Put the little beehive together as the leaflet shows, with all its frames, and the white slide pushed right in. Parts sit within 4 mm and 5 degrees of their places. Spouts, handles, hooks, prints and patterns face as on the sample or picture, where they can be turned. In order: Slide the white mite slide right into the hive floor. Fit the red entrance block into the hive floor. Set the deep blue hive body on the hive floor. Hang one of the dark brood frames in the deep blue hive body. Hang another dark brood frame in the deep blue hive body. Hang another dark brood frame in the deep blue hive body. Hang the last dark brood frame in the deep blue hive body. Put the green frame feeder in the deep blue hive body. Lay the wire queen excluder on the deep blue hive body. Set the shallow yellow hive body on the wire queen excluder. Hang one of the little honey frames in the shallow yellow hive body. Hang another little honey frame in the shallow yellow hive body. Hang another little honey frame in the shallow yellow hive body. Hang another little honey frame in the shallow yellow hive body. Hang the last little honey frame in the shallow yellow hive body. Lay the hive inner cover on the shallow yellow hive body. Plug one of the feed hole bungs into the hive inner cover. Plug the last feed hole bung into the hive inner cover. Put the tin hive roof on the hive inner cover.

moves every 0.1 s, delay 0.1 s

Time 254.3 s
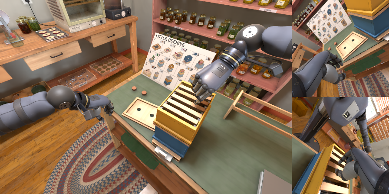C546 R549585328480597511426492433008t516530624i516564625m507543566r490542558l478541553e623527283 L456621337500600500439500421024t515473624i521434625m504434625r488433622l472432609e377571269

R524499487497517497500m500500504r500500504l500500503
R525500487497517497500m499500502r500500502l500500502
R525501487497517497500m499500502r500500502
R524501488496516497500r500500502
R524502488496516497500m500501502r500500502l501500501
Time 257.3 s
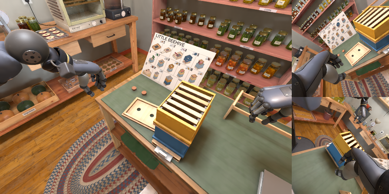C546 R589587309500600500402500519009t515530625i515565625m506543574r490540566l479539560e636577243 L456580336500600500439500421024t515473624i521434625m504434625r488433622l472432609e377554274

hold
hold
hold
hold
B500500492
B500500479
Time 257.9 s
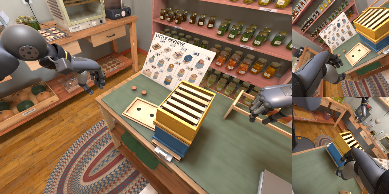C546 R589587309500600500402500519009t515530625i515565625m506543574r490540566l479539560e636577243 L456580336500600500439500421024t515473624i521434625m504434625r488433622l472432609e377554274

R501500499 B500500463
L502500500 B500500450
R502500499 B500500439
L502500500 B500500433
B500500429
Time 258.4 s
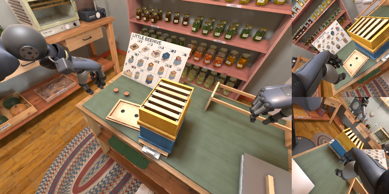C546 R589587308500600500402500519009t515530625i515565625m506543574r490540566l479539560e636577243 L456580336500600500439500421024t515473624i521434625m504434625r488433622l472432609e377554274

L500499500 B500500429
B500500433
B500500440
B500500449
B500500461
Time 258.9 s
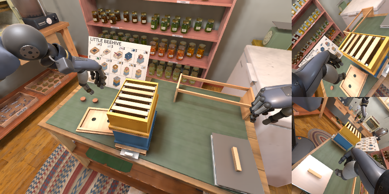C546 R589587308500600500402500519009t515530625i515565625m506543574r490540566l479539560e635577246 L456580336500600500439500421024t515473624i521434625m504434625r488433622l472432609e376554272

L498500500 B500500475
hold
R498500501 L498500499
hold
hold
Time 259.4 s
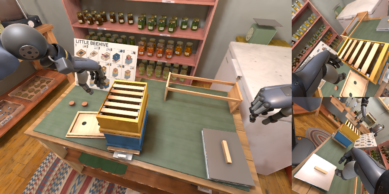C546 R589587309500600500402500519009t515530625i515565625m506543574r490540566l479539560e636577243 L456580336500600500439500421024t515473624i521434625m504434625r488433622l472432609e377554274

L500500500
hold
hold
hold
Li500499500
Lt500504501i499494502m500503498r500501499
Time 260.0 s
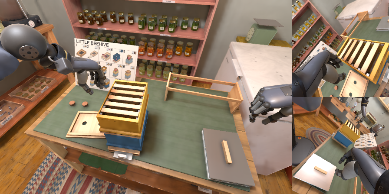C546 R589587309500600500402500519009t515530625i515565625m506543574r490540566l479539560e636577243 L456580336500600500439500421024t515473624i521434625m504434625r488433622l472432609e377554274

Lt500516502i498481503m501515486r501512493l502505499
Lt500529501i496469501m502523467r501523476l506521488
Lt500533498i495469497m502516462r502525457l508530468
Lt500524496m501505468r500513456l505522459
Li498491497m501499483l500507466
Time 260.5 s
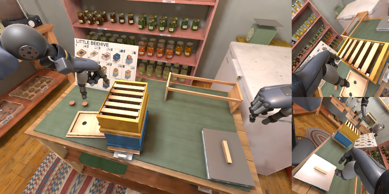C546 R589587309500600500402500519009t515530625i515565625m506543574r490540566l479539560e636577243 L456580336500600500439500421062t515505625i516400626m506457587r489461586l479460586e377554274

Lm500500492r501500492l500499483
Lm500501497r501500498
L499500500500501500500t501492501i500504501r500499497l501499497
L496498501500504500500t501484502i500512502r500499497
L492497503500508500500i499512501l500500499
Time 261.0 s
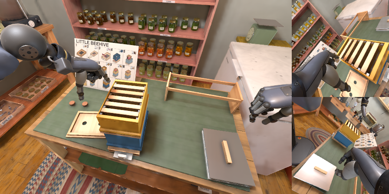C546 R589587309500600500402500519009t515530625i515565625m506543574r490540566l479539560e636577243 L455579337500600500437500423061t515504624i515400625m506457575r490460566l479461560e377554274

L488500504500513500500t500494500i500507500
L485505504500516500500t500497500i500505500
L484513505500517500500t499497500
L484521505500518500500t500492500i500508501m500500498r500500498l500500498
L483529506500518500500t500498500i500503500m500500499r500499500l501500500
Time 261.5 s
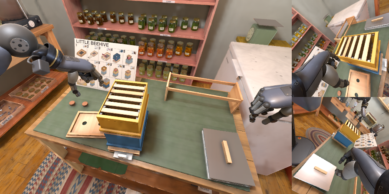C546 R589587309500600500402500519009t515530625i515565625m506543574r490540566l479539560e636577244 L447584339500600500417500444045t515494625i515411626m506457574r490460566l479461559e376558271

L483536506500518500500t500502500i500500499r500500501
L484542505500518500500i500498500m500500501r500500501l500500501
L485546505500518500500
L485548505500517500500e504516501
L486549505500515500500
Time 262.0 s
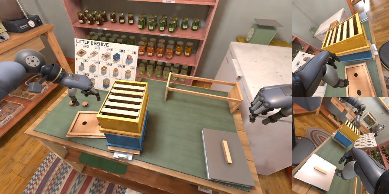C546 R589587309500600500402500519009t515530625i515565625m506543574r490540566l479539560e636577243 L439605342500600500404500472046t515495625i515411626m506457574r490460566l479461560e376567270

L487549504501514501500
L489550503501513501500
L490550504500511500500
L491547503500510500500
L493538502501508500500
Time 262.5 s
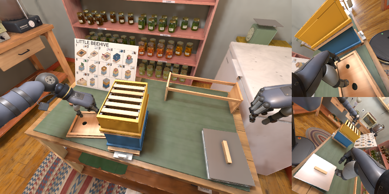C546 R589587309500600500402500519009t515530625i515565625m506543574r490540566l479539560e636577243 L433632344501600499400501495046t515495625i515411626m506457574r490460566l479461560e381577273

L495526502501506500500e507507505
L497513501
hold
hold
hold
L500506499500500501500
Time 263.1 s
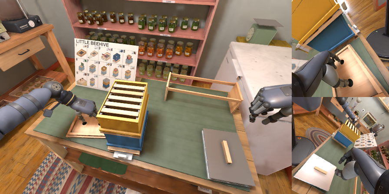C546 R589587309500600500402500519009t515530625i515565625m506543574r490540566l479539560e636577243 L431642344501600500400501503046t515495625i515411626m506457574r490460566l479461560e384581275

L500512499
L500514499
L500513500
L500508500
hold
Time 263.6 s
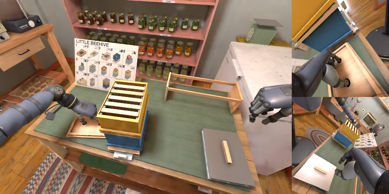C546 R589587309500600500402500519009t515530625i515565625m506543574r490540566l479539560e636577243 L431648344500600500400500503046t515495625i515411626m506457574r490460566l479461560e386584275

hold
Lt500497500i500502500
Li500503500
Lt500496500i500503500
Lt500497500i500503500
Lt500497500i500503500
Lt500497500i500503500
Lt500497500i500504500
Lt500500499i500501500
Lt500495500i500506500m500500499r500500499l500500499
Lt501490499i501510499m500500497r500500497l501500497
Lt501487500i501512499
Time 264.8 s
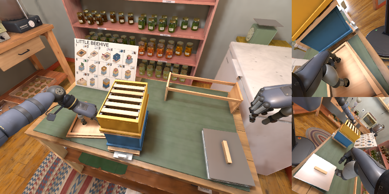C546 R589587309500600500402500519009t515530625i515565625m506543574r490540566l479539560e636577243 L431648344500600500400500503039t515491624i515417626m506457574r490460566l478461559e386584275

Lt501486499i501513499m500500497r500500497l501499497
L500498499t501485499i501513499m500500497r500500497l501500497
L501487500m500500497r500500497l500500498
L500473500t501486499m500500497r500500497l500500498
L500458500
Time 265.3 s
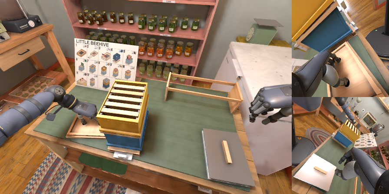C546 R589587309500600500402500519009t515530625i515565625m506543574r490540566l479539560e636577243 L431644344500600500400500503037t515489625i515418626m506457569r490460561l479461555e384582274

L500449499m500500497r500499497l500499498e491478501
L500445500e492476502
L500445500m500500497l500499498e494477503
L501445500m500499498r499499499
L500445500
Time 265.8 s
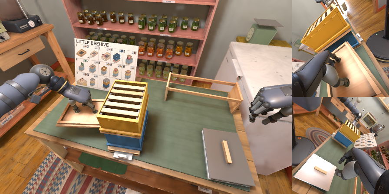C546 R589587309500600500402500519009t515530625i515565625m506543574r490540566l479539560e636577243 L431620344500600500400499503037t515489625i515418626m506456565r490459558l479459552e381572275

L500445500
L501445500m500499499r500499499l500499499
L501445500e503476509
L501447500499499500500e503475507
L507453498500495500500
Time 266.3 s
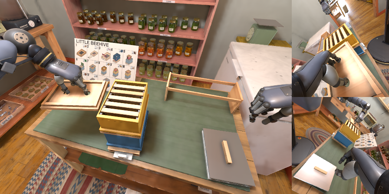C546 R589587309500600500402500519009t515530625i515565625m506543574r490540566l479539560e636577243 L431589344500600500400500503038t515489625i515418626m506455563r490458556l478458551e381561278

L513460497500490501500
L518474497500485501500
L521486497501482500500
L522495496501481500500
L522499496501481500500
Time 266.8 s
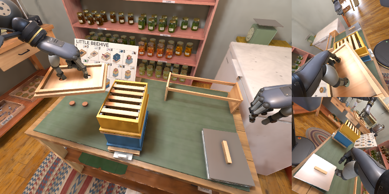C546 R589587309500600500402500519009t515530625i515565625m506543574r490540566l479539560e636577243 L440571343498600501402499478038t515489625i515418626m506455563r490458556l478458551e380553278

L522502496500482500500
L523504496500482500500e498494497
L523505496501481501500e500494500
L523505496501481501500e502495502
L523505496500481500500
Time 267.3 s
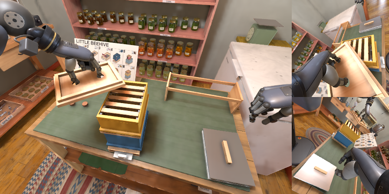C546 R589587309500600500402500519009t515530625i515565625m506543574r490540566l479539560e636577243 L451573341497600501414498448038t515489625i515418626m506455563r490458556l478458551e379551277

L522505496500481500500
L522504496500481500500
L523505496500481500500
L523505496500481501500
L523505496500482501500
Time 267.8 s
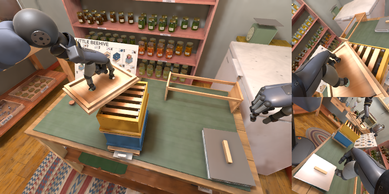C546 R589586309500600500402500519009t515530625i515565625m506543574r490540566l479539560e636576244 L464575339496600500438497422038t515489625i515418626m506455563r490458556l478458551e383547281

L523505496500482501500
L522505496500481501500
L522506497500481500500
L521506497500482500500
L517504497500485501500
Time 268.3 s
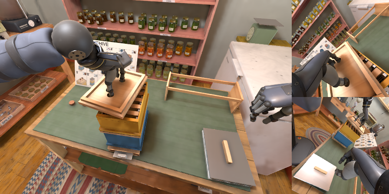C546 R589586309500600500402500519009t515530625i515565625m506543574r490540566l479539560e636576244 L477579337495600498472497404038t515489625i515418626m506455563r490458556l478458551e397543293

L513502498500490501500
L507501498500495500500
hold
hold
hold
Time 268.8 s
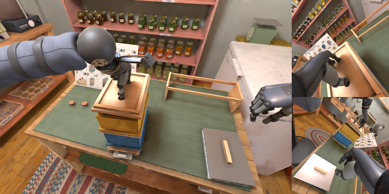C546 R589586309500600500402500519009t515530625i515565625m506543574r490540566l479539560e636576244 L482580336495600497485496401038t515489625i515418626m506455563r490458556l478458551e402542296

L499506500499500500500
L498513501
L498513501499500499500
L498509500
L498505498
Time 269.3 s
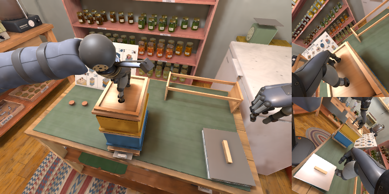C546 R589586309500600500402500519009t515530625i515565625m506543574r490540566l479539560e636576244 L481584336495600496485495401038t515489625i515418626m506455563r490458556l478458551e401545296

L498502497
L498502498501500499500
L498504499502500497500
L499504499502500497500
L499503499502500497500
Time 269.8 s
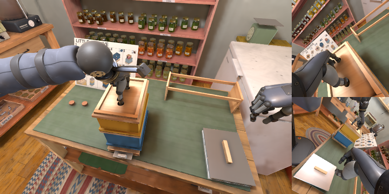C546 R589586309500600500402500519009t515530625i515565625m506543574r490540566l479539560e636576244 L480587336498600498485497401038t515489625i515418626m506455563r490458556l478458551e398548294

L500502500
hold
L500501500
hold
Lt500490499i501510499r500499500
Lt500496500i500504500
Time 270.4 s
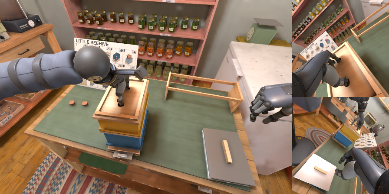C546 R589586309500600500402500519009t515530625i515565625m506543574r490540566l479539560e636576244 L480588336500600499485499401039t515490625i515417626m506455563r490458556l478458551e397549294

Lt500501500i500499500r500501500
L500500500t500502500i500498500r500501500
L500499500t500503500i500497500
Lt500503500i500497500
Li500497500
Lm500501505r500500503l500502504
Lm500502507r500501504l500501503
L500498500m500502508r500501507l501502505
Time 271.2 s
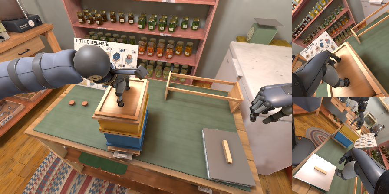C546 R589586309500600500402500519009t515530625i515565625m506543574r490540566l479539560e636576244 L480587336500600499485499401045t515494625i515413626m506455564r490458557l478459551e397548294

L500488500m500500506l501501503e501490500
L500477500m500500504r500500504
L500472500l500500502
L500475500m500500501r500500502
L500484500l500500502
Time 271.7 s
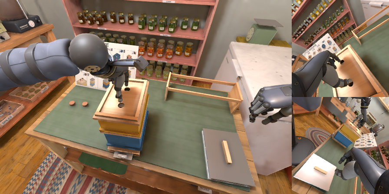C546 R589587309500600500402500519009t515530625i515565625m506543574r490540566l479539560e636577244 L480579336500600499485499401044t515494625i515413626m506457574r490459565l478461557e398543294

Ll500500502
hold
hold
L489498507500501500500t500493500i500508500
L476497514500502500500t500489500i500511500l501500500
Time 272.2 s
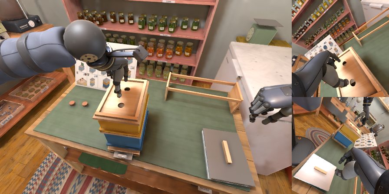C546 R589587309500600500402500519009t515530625i515565625m506543574r490540566l479539560e636577244 L478576337500600499484499401042t515493625i515415626m506457574r490459566l478461559e397543293

L464500521500503500500t500490500i500511500
L457505525500504500500t500497500i500505500
L455515526500504500500t500498500i500503500e474512478
L459525525500503500500t500498500
L464533522501503500500t500501500
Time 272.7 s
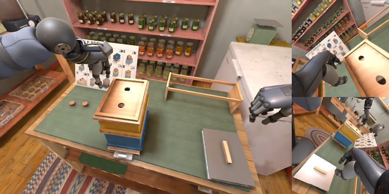C546 R589587309500600500402500519009t515530625i515565625m506543574r490540566l479539560e636577243 L459580348500600499478499402028t515484625i515425626m506457574r490459566l479461559e387547285

L467538520501503500500t500496499i500506499
L468541519500502500500t500498500i500501500
L469541519500502500500i500499500
L469541519501503500500
L469541518501503500500e495514492
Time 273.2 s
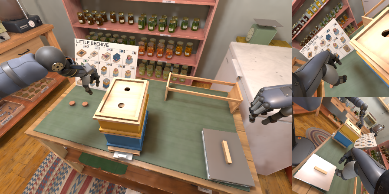C546 R589587309500600500402500519009t515530625i515565625m506543574r490540566l479539560e636577243 L439604360500600499473499404025t515481625i515426625m506457574r490459566l479461559e380560277

L469541518501503500500
L469540519
L469540519500502500500
L469541518500503500500
L470540518501503500500
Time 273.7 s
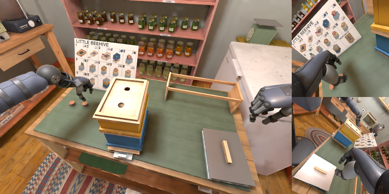C546 R589586309500600500402500519009t515530625i515565625m506543574r490540566l479539560e636577244 L424624369500600499468499405025t515481625i515426625m506457574r490459566l479461559e380566276

L471538518501502500500
L476531514501502500500
L483522510
L491511505501501501500
hold
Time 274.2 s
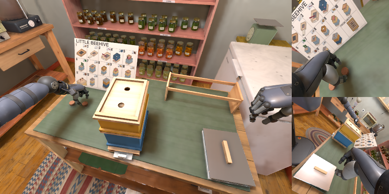C546 R589586309500600500402500519009t515530625i515565625m506543574r490540566l479539560e636577243 L411641377500600500465500406025t515481625i515426625m506457574r490459566l479461559e385575279

hold
hold
hold
hold
L500506500e502500503
L501511501e504502504
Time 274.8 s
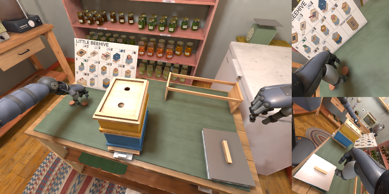C546 R589586309500600500402500519009t515530625i515565625m506543574r490540566l479539560e636577244 L411641377500600500464500407025t515481625i515426625m506457574r490459566l479461559e385575279

L501512501
L500512500
L500507500
L500502500
hold
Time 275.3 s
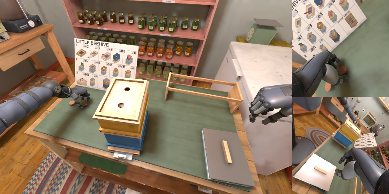C546 R589587309500600500402500519009t515530625i515565625m506543574r490540566l479539560e636577243 L411646377500600500464500407025t515481625i515426625m506457574r490459566l479461559e387577280

hold
Lt500494500i500505500
hold
Lt500495500i500505500
Lt500495500i500505500
Lt500495500i500505500
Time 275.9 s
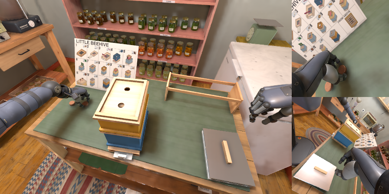C546 R589587309500600500402500519009t515530625i515565625m506543574r490540566l479539560e636577244 L411646377500600500464500407016t515475625i515431626m506457574r490459566l479461559e387577280

Lt500497499i500503499
Lt500492498i501508498m500500499r500500498l500500499
Lt501487496i502513496m500500497r500500497l500500497
Lt501486496i502514496
Lt501486496i501515496m500500497r500500497l501500497
L502494499m500500497r500500497
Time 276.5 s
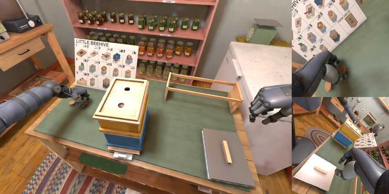C546 R589587309500600500402500519009t515530625i515565625m506543574r490540566l479539560e636577243 L411646377500600500465500407014t515474624i516432625m506457571r490460563l479461557e387577280

L506483497m500500497l501499498
L513471494500499500500m500500497r500500497l500500498
L522463490500498500500
L528459488500497500500m500500497r500499497l500500498
L529457487499497500500e492478497
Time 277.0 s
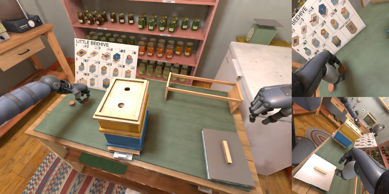C546 R589587309500600500402500519009t515530625i515565625m506543574r490540566l479539560e636577243 L418633374500600500467500406014t515474624i515432625m506456567r490460559l479460553e382570277

L529458487499498499500m500500497
L530458487500498499500m500499498r499499499l500499499
L530458487500497500500
L529458487
L529458487499498500500r500499499l500499499
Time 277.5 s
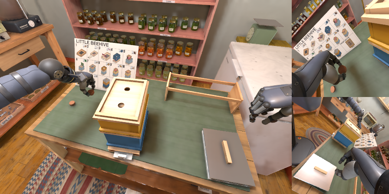C546 R589587309500600500402500519009t515530625i515565625m506543574r490540566l479539560e636577244 L433612368500600500471500404015t515474624i515432625m506456563r490458557l479459552e381562278

L530458487499498500500e505480508
L530458487500498500500e508477511
L529458487500497500500
L530459486499497500500
L531460486499498500500
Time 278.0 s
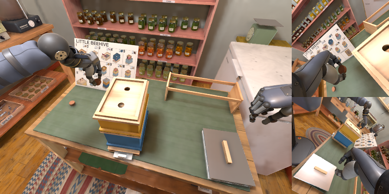C546 R589586309500600500402500519009t515530625i515565625m506543574r490540566l479539560e636577244 L449589361500600500476500403015t515474624i515432625m506456563r490457556l478458551e384552283

L535467485500498500500
L541477482500497500500
L544494481500496500500
L543511481500496500500e523495517
L536520484500497500500
